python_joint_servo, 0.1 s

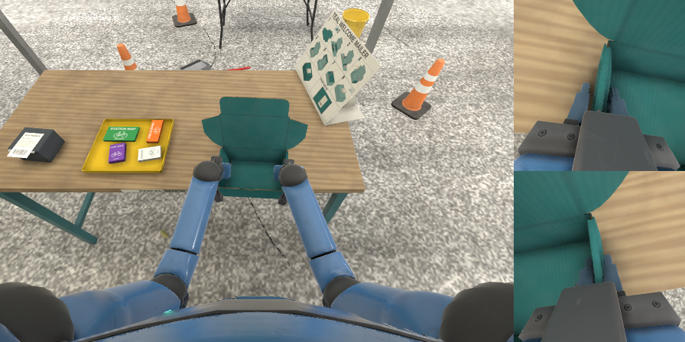R joints -17 7 91 -13 -62 22, 596 -106 835, 61 -2 -79, -5 -100 -1, 17. L joints -11 7 90 -5 -60 9, 609 129 833, 61 -4 -79, -6 -100 1, 32. Torso joints 697. Base. Head 0 57. Camera 98 -1 1609, 54 0 -84, 0 -100 0
right.servo_j([-0.292, 0.114, 1.591, -0.223, -1.083, 0.389])
right.gripper.move(0.017)
left.servo_j([-0.194, 0.125, 1.574, -0.090, -1.046, 0.156])
left.gripper.move(0.032)
torso.move(0.697)
base.move(0.000, 0.000, 0.000)
head.move(-0.001, 1.002)

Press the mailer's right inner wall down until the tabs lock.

right.servo_j([-0.295, 0.117, 1.578, -0.236, -1.074, 0.390])
right.gripper.move(0.000)
left.servo_j([-0.193, 0.124, 1.569, -0.100, -1.033, 0.158])
left.gripper.move(0.001)
